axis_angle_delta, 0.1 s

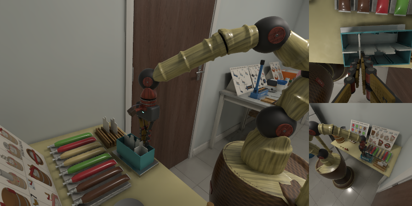R 519 41 103, -1 0 -100, 84 -54 -1, 2. Base. Camera 392 662 540, 15 -92 -37, -98 -19 7

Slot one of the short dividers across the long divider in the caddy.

position: 0.0 0.0 -0.2; rotation: -0.65 0.73 -0.23 0.1; gripper: 1.7
base: 0.0 0.0 0.0
